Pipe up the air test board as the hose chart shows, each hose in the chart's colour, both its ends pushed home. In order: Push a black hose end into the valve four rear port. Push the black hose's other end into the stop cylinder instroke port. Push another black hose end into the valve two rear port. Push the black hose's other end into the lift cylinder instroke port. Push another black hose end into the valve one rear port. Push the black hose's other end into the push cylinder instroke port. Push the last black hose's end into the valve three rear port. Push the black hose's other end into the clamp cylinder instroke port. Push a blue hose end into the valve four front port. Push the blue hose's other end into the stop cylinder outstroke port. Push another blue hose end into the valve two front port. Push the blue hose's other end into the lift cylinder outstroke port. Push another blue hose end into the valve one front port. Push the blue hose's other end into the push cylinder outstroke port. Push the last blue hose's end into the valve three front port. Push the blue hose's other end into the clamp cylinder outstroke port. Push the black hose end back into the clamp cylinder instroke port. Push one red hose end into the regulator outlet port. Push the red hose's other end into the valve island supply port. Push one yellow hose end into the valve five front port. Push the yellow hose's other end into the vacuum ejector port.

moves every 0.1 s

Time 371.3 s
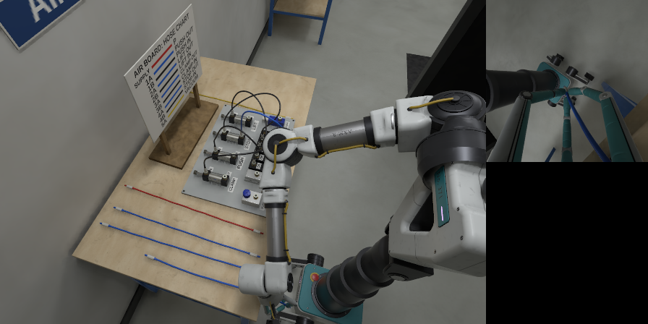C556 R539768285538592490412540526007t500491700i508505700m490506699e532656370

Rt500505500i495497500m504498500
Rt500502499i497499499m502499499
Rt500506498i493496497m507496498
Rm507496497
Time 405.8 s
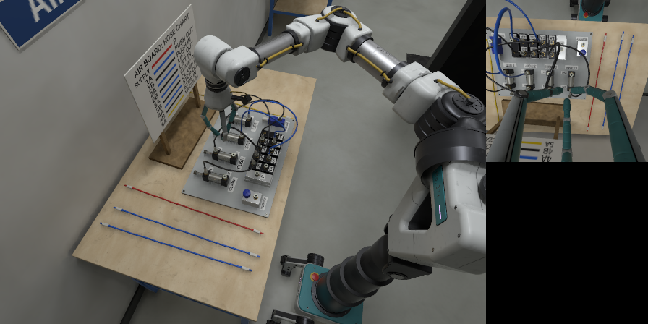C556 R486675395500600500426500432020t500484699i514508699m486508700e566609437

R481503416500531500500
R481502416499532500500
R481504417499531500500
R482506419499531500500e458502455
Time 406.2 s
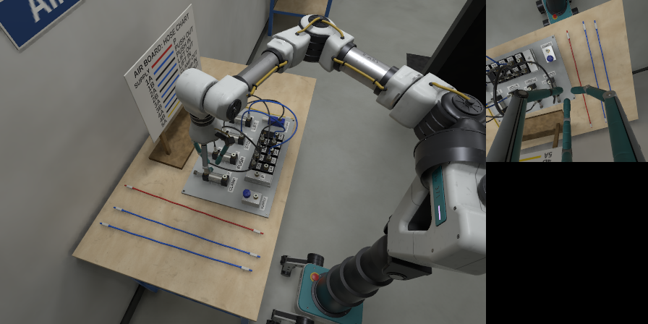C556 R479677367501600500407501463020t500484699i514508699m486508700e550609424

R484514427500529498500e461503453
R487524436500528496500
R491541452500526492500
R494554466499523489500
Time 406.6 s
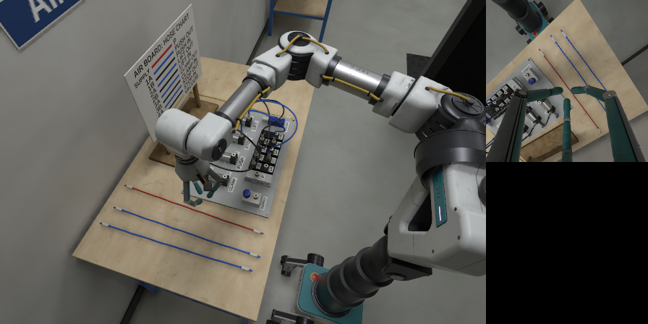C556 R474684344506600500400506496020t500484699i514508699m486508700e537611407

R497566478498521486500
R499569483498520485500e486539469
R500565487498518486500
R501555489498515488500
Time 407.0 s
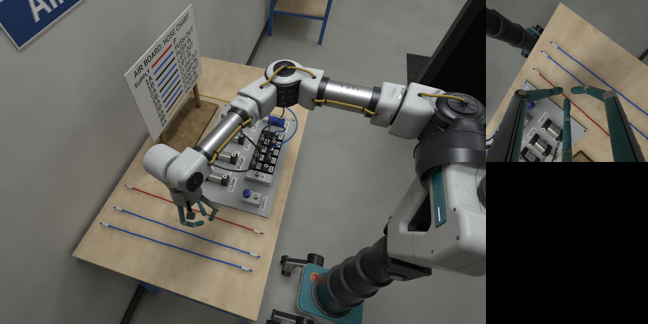C556 R474704338521598495404521518020t500484699i514508699m486508700e531624396

R501538492499510492500
R501523495499506496500
R501511497
R501504498500501500500
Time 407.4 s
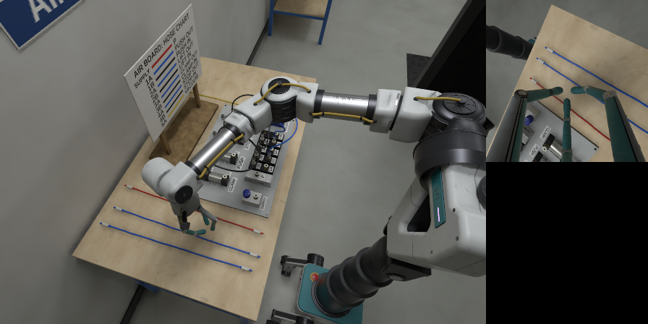C556 R474718335529595490409531528020t500484699i514508699m486508700e530631391

R501500499
hold
hold
hold
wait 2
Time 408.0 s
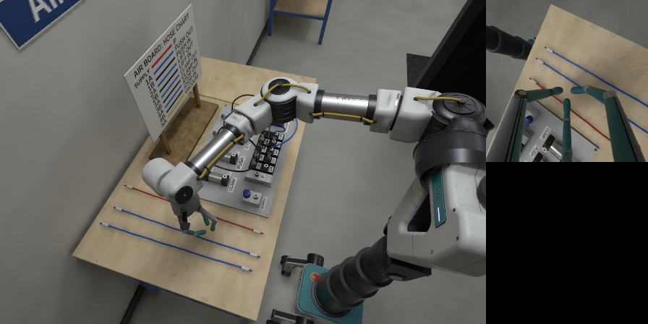C556 R474718335529595490409531529020t500484699i514508699m486508700e530631391

R503510497
R505523496
R508539494
R509548493e501525489
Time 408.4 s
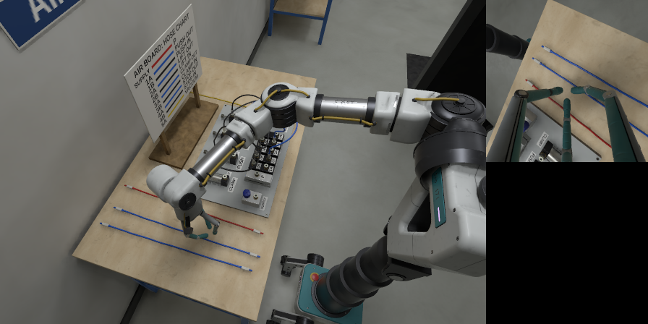C556 R476727334529595490409531529020t500484699i514508699m486508700e530635390

R509551492
R508547492
R506537495
R504526497
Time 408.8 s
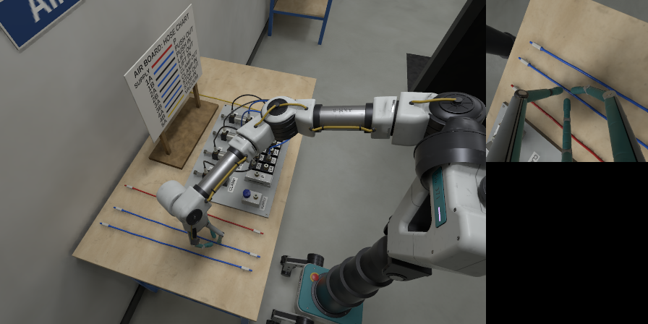C556 R478742332530595490409531529020t500484699i514508699m486508700e531644386

R502515499
R501508498
hold
hold
hold
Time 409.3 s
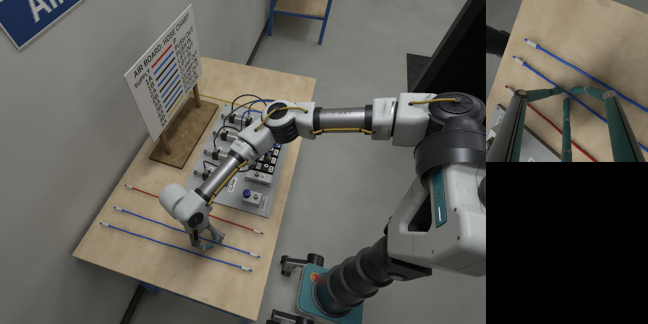C556 R478745332529595490409531529019t500484699i514508699m485507699e531646385

Rt500505500i497498500m505498500
hold
Rt500505500i497498500m505498500
Rt500505500i497498500m504498500
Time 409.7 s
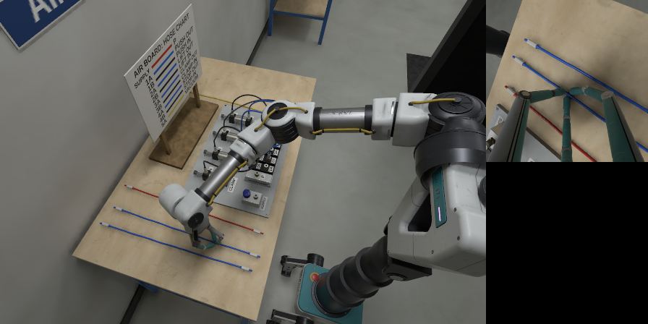C556 R478745332529595490409531529009t500490699i510506699m491505699e531646385

Rt500505500i497498500m504498500
Rt500505500i496498500m504498500
Rt500505500m505498500
Rt500506500i497498501m505497500
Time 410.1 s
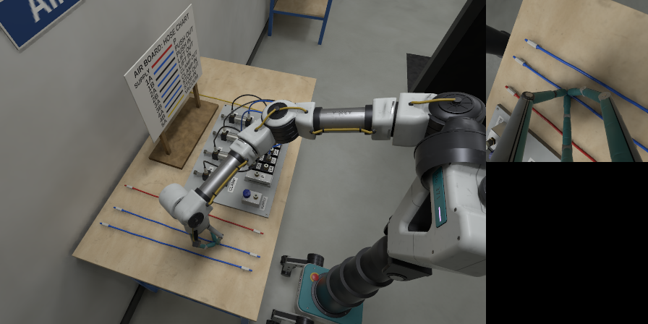C556 R478745332529595490409531529003t500493701i507504699m493504701e531646385

Rt500502499i496498500m506496499
Ri495497500m507495499
Ri494496499m508495498
Ri493497499m504498498
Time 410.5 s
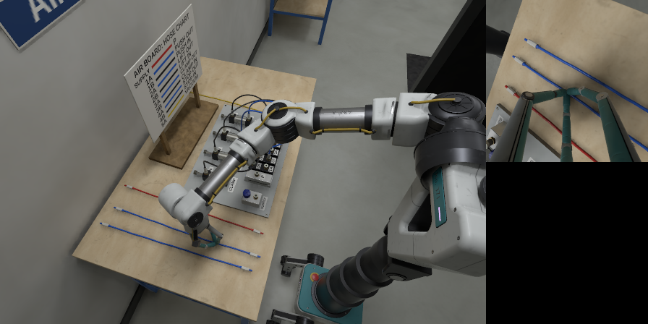C556 R478745332529595490409531529001t500493700i507502701m494502701e531646385

Rt500502499i495499498m506498497
Rt500507498i490496496m511495496
Rt500509497i488494495m515493494
hold
R507500497m514493494
R517500494
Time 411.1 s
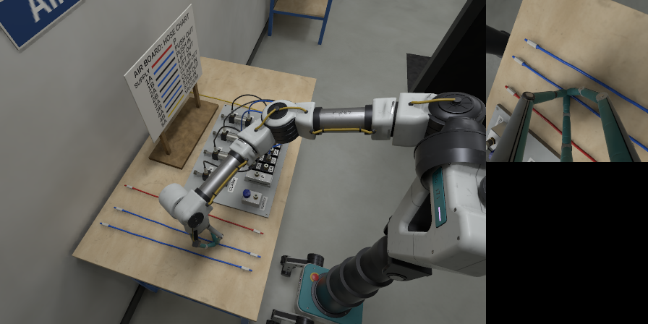C556 R478745332529595490409531529000t500495699i506502701m494502701e531646385

R532500489e507500520
R547500485e510500527
R558500482e513500531
R565500480
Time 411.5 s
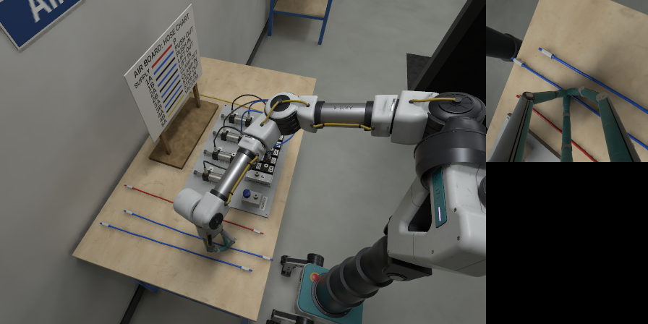C556 R491745328529595491409530529000t500495699i506502701m494502701e535646394

R568500478
R569500478
R565500479
R557500481e509506512
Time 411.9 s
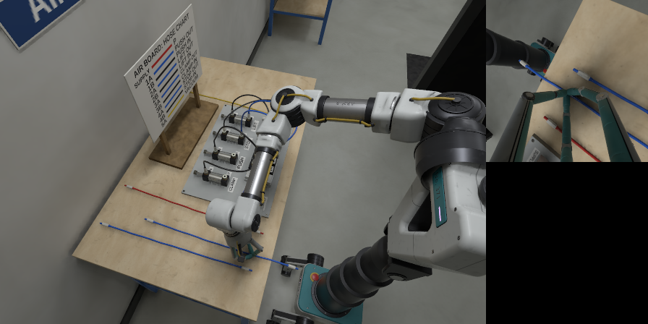C556 R513745321529595491409530529000t500495699i506502701m494502701e539648402

R544500486
R529500490
R517501494t500506498i489495496m512494495
Rt500501499i495499497m505498497
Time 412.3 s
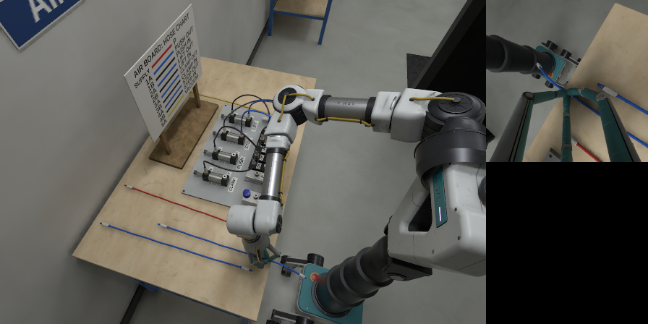C556 R525745318529595490409530529000t500495699i506502700m494502701e541649404

Rt500495500i502503499m498502498
Rt500493500i505504499m495504498
R501500499t500493501i505504500
Rt500497500m497502500
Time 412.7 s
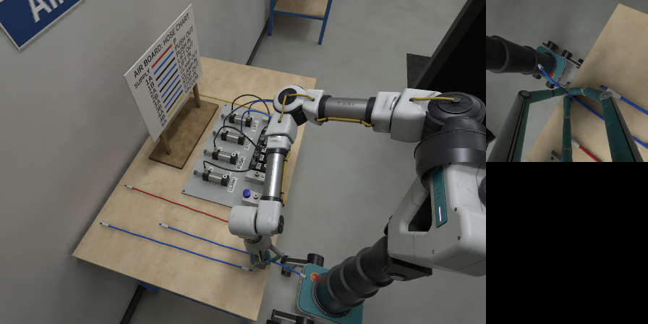C556 R526745317529595490409531529010t500488700i509505699m490505699e541649404

R499497499t500496500i506505501m495503501
R498494500t500494500i510507501m491505501
R497492500i510507501m493504501
R497490500i503502500m498502500
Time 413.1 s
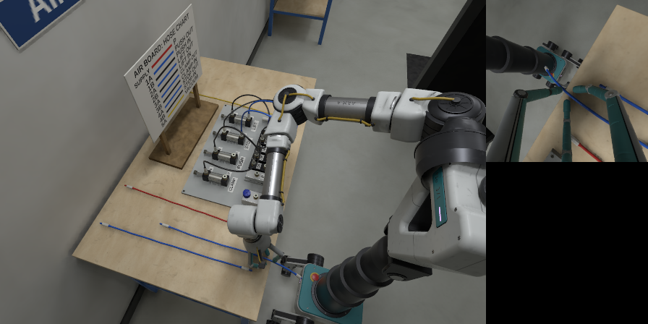C556 R525744317529595490409531529025t500482700i517511700m483509700e541649404

R497490500i498498500m501500500
R497492500
hold
hold
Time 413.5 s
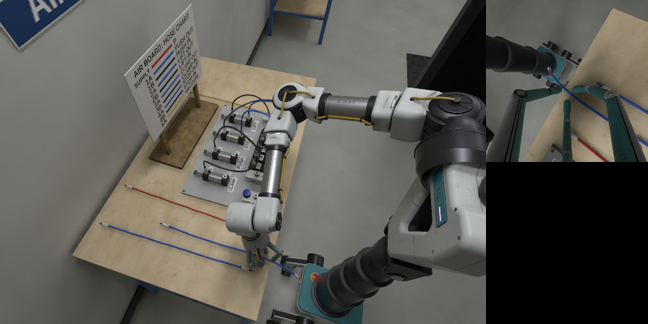C556 R524742318529595490409531529026t500481700i517510700m483510700e541647404

hold
hold
hold
hold
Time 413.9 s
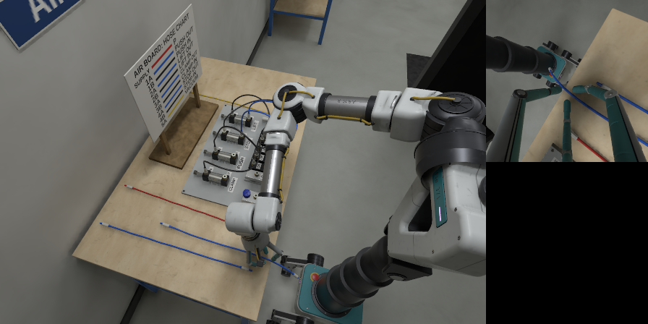C556 R524741318529595490409531529026t500481700i517510700m483510700e541647404

hold
hold
hold
hold
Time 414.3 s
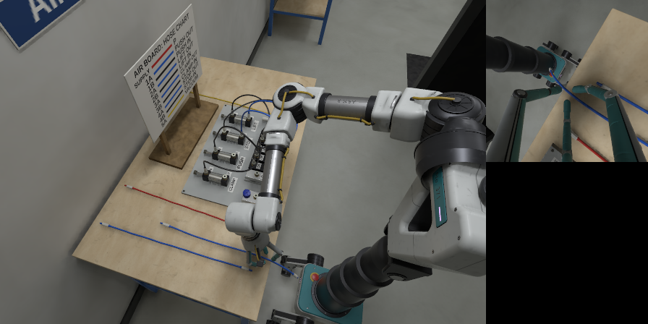C556 R524741318529595490409531529026t500481700i517510700m483510700e541647404

hold
hold
hold
R503500499
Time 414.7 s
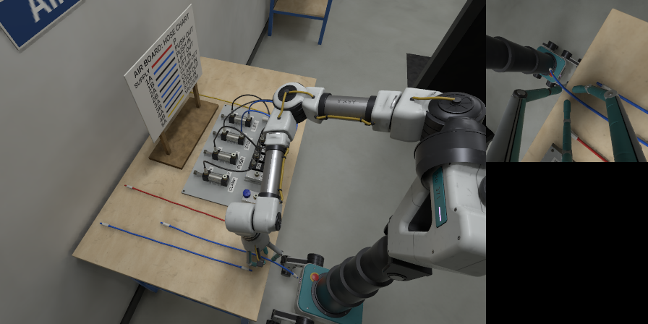C556 R524741318529595490409531529026t500481700i517510700m483510700e541647404

R512500496501500501500
R524502492501500502500
R538505487501500503500
R548512484501500504500
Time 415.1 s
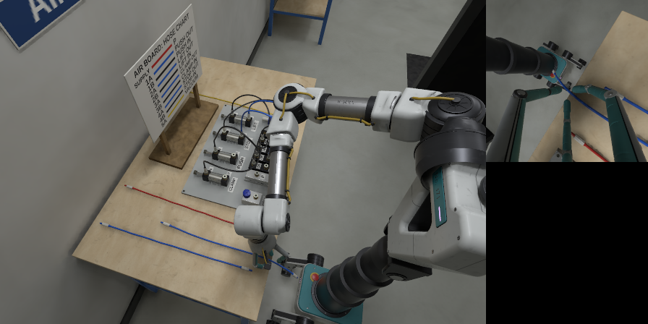C556 R529742317528596491409529529026t500481700i517510700m483510700e542649405

R550522484501500505500e508519498
R546532485501499505500e509525494
R534536489501499504500
R522535492
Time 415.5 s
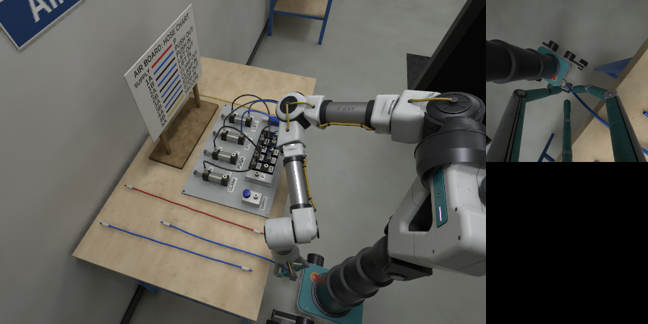C556 R544750312523597493407524529026t500481700i517510700m483510700e544657403

R511526496
R504516497
R502507499
hold
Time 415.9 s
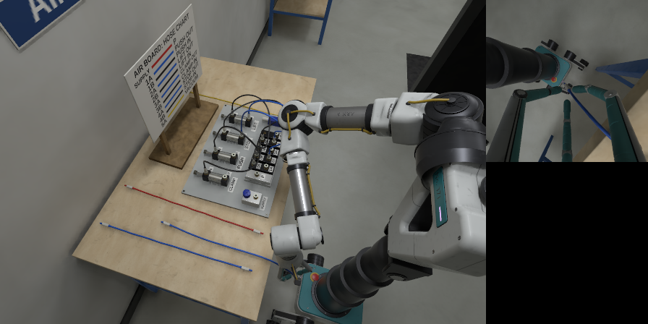C556 R548759310522597493407523528026t500481700i517510700m483510700e546661402

hold
hold
hold
hold
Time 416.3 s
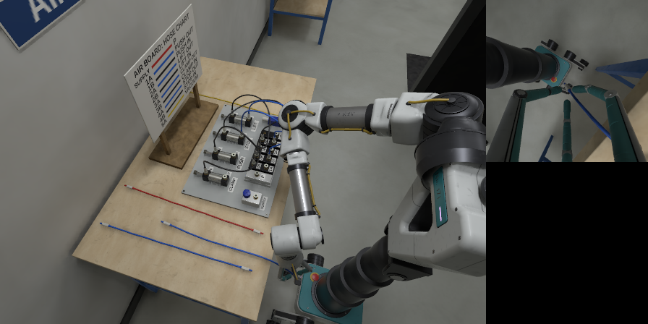C556 R548759311522597493407523528026t500481700i517510700m483510700e546661402

hold
hold
hold
hold
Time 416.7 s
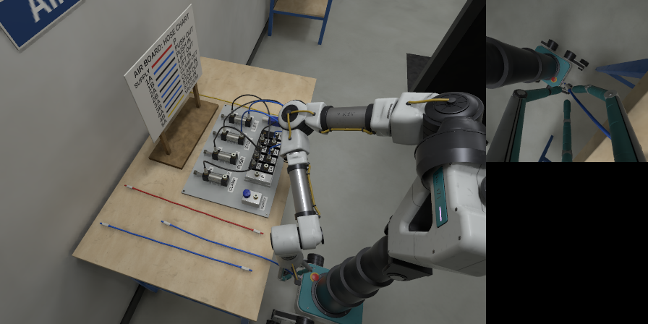C556 R548759311522597493407523528026t500481700i517510700m483510700e546661402

hold
hold
hold
hold
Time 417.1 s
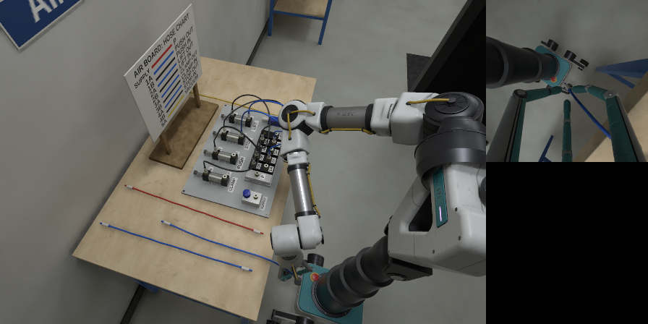C556 R548759311522597493407523528026t500481700i517510700m483510700e546661402

hold
R500500499
R499504499500500498500
R498508499499500495500
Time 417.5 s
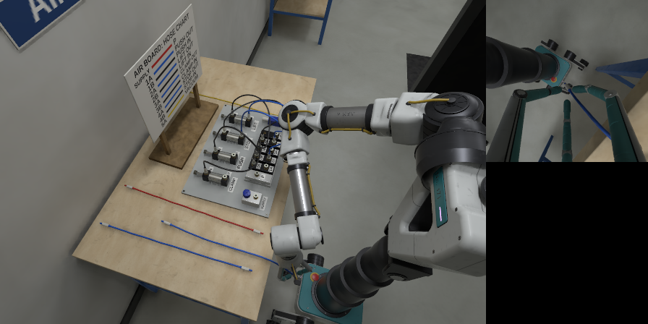C556 R548760311522597493407523528026t500481700i517510700m483510700e546661402

R497513500498500492500
R496516500497500490500
R496517500497500490500
R496515500498499491500t500503500i497498500m503498500
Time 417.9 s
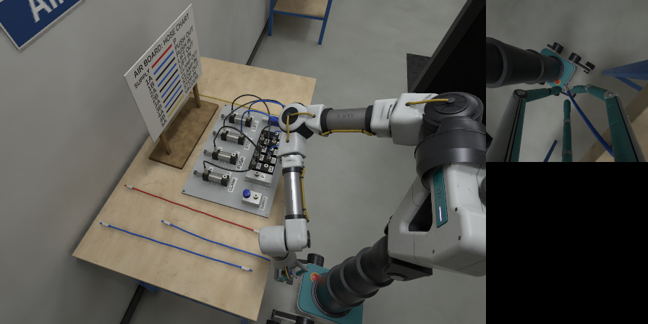C556 R547765311532594490410534528026t500481700i517510700m483510700e547663400

R497510500499499494500t500503499i496498499m503498499
R499506499499500496500t500505499i493496498m506496498
Rt500501500i498499500m501499500
Rt500503499i496498499m504498499
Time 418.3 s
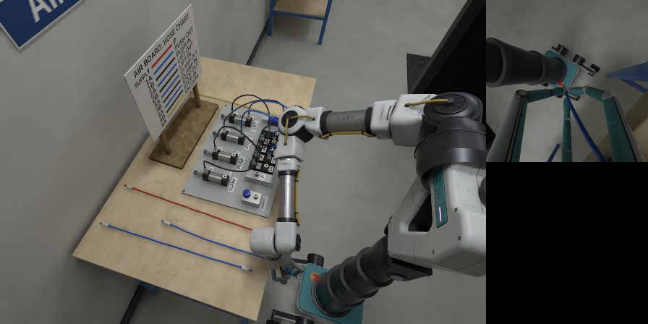C556 R547768311538592489412540527015t500486699i511506699m488507698e547665398

Rt500500501i502501501m499501501
Rt500501501i499499501m501500501
Rt500503501i497499501m502499501
Rt500505500i496498500m504498500
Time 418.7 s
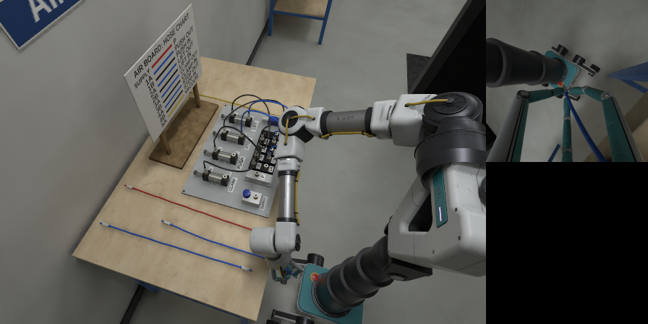C556 R547768311538592489412540527012t500487700i510506700m489507700e547665399

Rt500506500i495497500m504497500
Rt500506500i495497500m504497500
Rt500502499i498498499m502499499
Rt500506498i492496497m508496497
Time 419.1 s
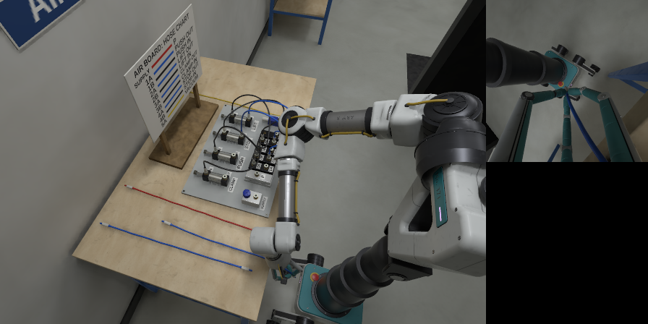C556 R547768311538592489412540527005t500492700i508504701m491505700e547665399

Rt500507498i492495497
hold
hold
hold
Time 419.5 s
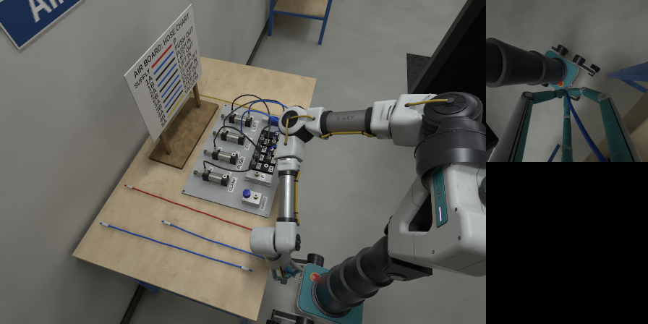C556 R547768311538592489412540527004t500493700i507504700m492505700e547665399

R499486500501498504500t500508497i490494496m510494496e496489505
R498471500502496508500i489493496m511494496e493481509
R495452501502493514500e490470513
R494438501502491517500e488464514
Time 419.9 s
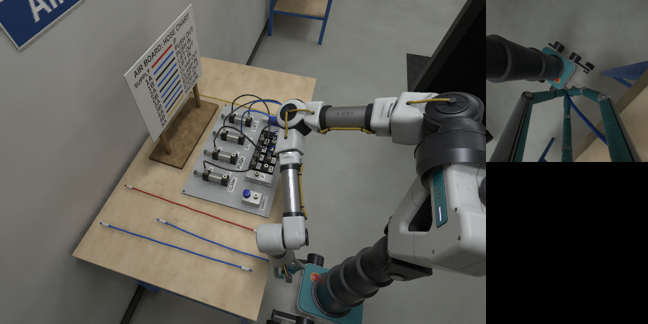C556 R545758312529595492407530523004t500493700i507504700m492505700e545660401

R492427501502487519500e486457513
R491422502502483518500m511494496e484452509
R490419502501478514500e483446506
R489419503501474510500e484441504
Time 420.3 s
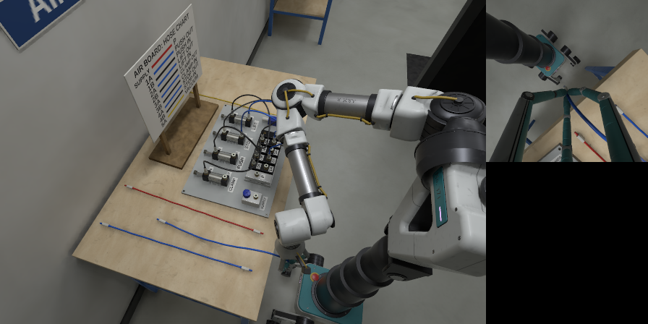C556 R540731313510599497401510502004t500493700i507504700m492505700e540644404

R488418503501470506500e486437503
R488418502501468503500e489436501
R489418502501467501500e493436501
R489418502501466501500
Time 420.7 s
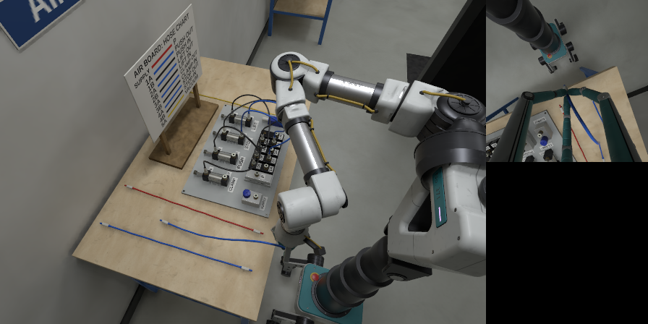C556 R536704315505600500406505466004t500493700i507504701m492505700e535622405

R490419502500464502500
R491419502499462502500
R493420502499458502500
R494420501499455502500
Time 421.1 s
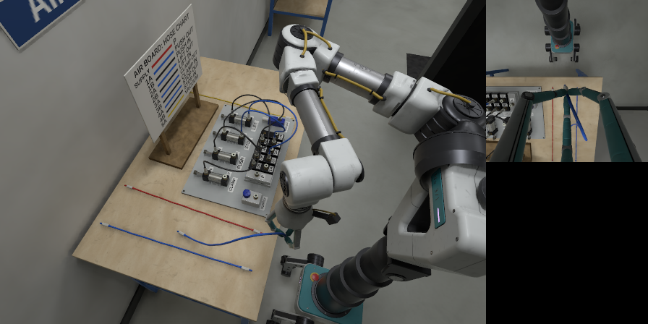C556 R532676316502600500431502427004t500493700i507504701m492505700e537604406

R495420501499453502500
R496421500499452501500
R497423502500452501500
R497427505501451500500e510465501
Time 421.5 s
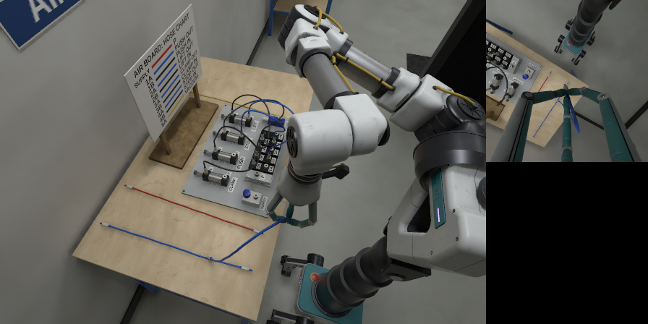C556 R530650317500600499481499402004t500493700i507504700m491505700e540593407

R500437514501451500500e519461509
R503449524501452500500e527465521
R508467540500452500500e537479536
R510481554500452500500e542495547
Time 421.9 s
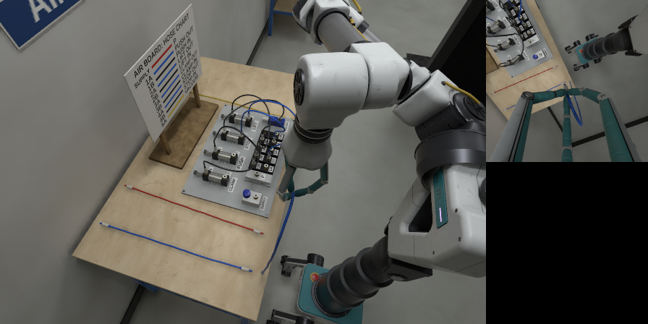C556 R531634326500600500537500407004t500493700i507504700m491505700e548581412

R512493564500453500500e549506555
R514502568501455499500e554510555
R514511568500460498500e556517552
R512520566500466496500e552529548
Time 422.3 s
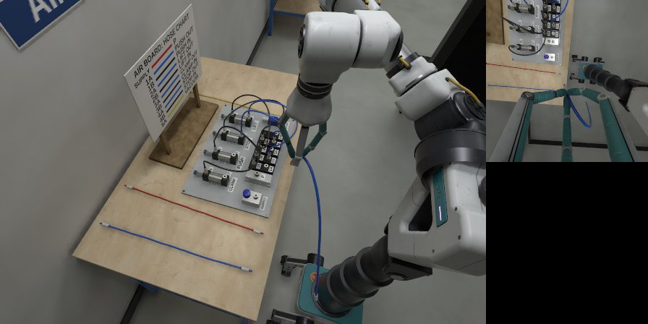C556 R536635350501600499578499437004t500493700i507504700m491505700e565584430

R509531564499474494500e547541543
R506541562498481492500e545546537
R505547560498487492500
R506551560497490494500
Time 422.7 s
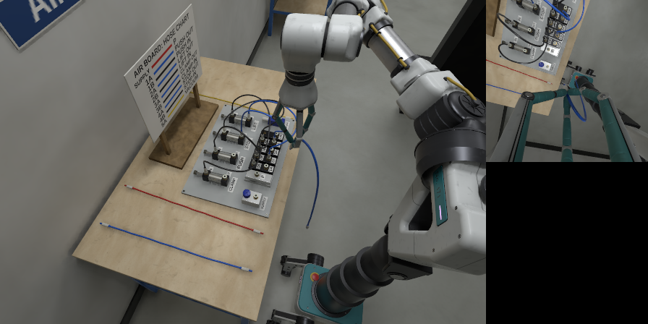C556 R538649372510599497589490456004t500493700i507504700m491505700e581598444

R507552559497491497500
R507553558498492499500
R504554552499493502500
R501557545500494503500
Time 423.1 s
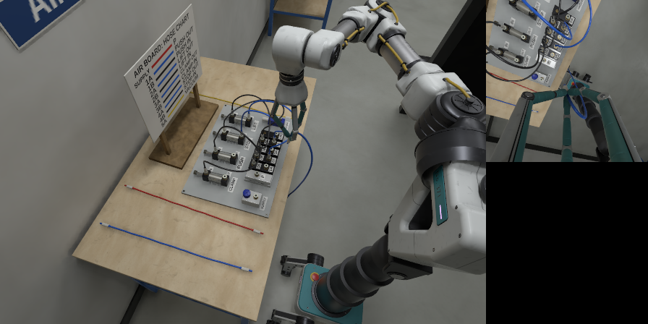C556 R540668392511599494593487465004t500493700i507504700m491505700e599611451

R497560535501496505500
R494561525502498506500e531518504
R492556517503499506500e521515502
R492547511503499505500e514516501
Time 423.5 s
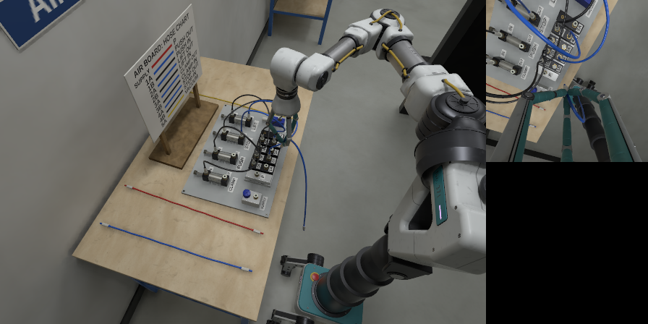C556 R537688401506600496594493467004t500493700i507504700m491505700e609619453

R494533506503500504500
R497520502502500503500
R499508500
R500502499
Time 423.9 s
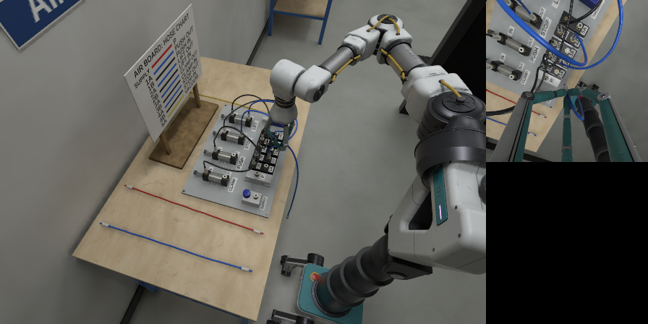C556 R536695403503600498595496468004t500493700i507504700m491505700e610623453

hold
hold
hold
R500501498
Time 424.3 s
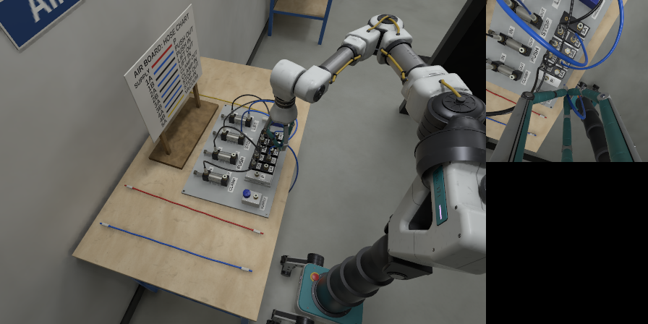C556 R536695403503600498595496468004t500493700i507504700m491505700e611623453

R496510500
R491522501
R486535503
R483542504
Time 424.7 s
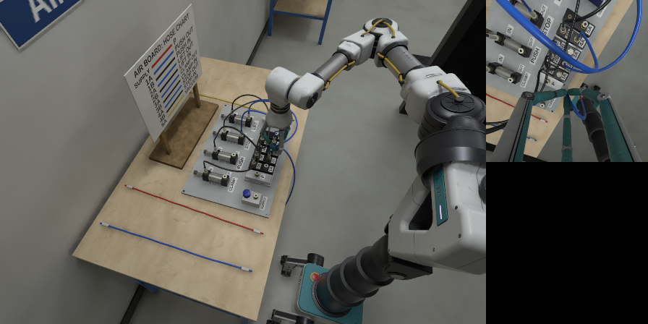C556 R532704404504600498594496468004t500493700i507504700m491505700e608625452

R485541504
R489535503
R493523502
R497514500
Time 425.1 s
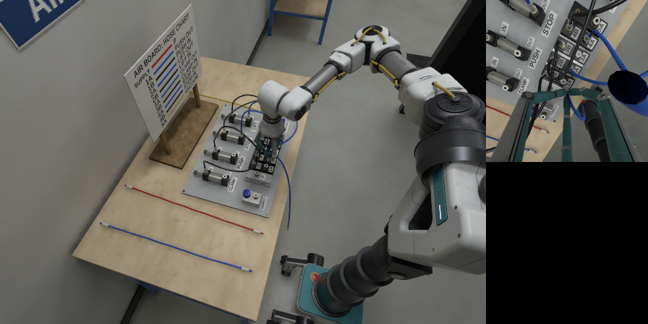C556 R528715405504600498595496468004t500493700i507504700m491505700e605630451

hold
hold
hold
hold
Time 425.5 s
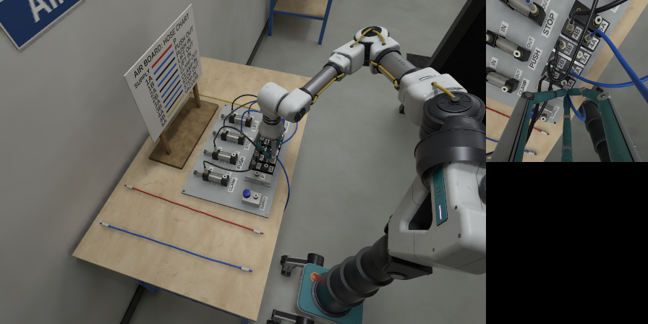C556 R528716405503600498595496468004t500493700i507504700m491505700e605631451

hold
hold
hold
hold
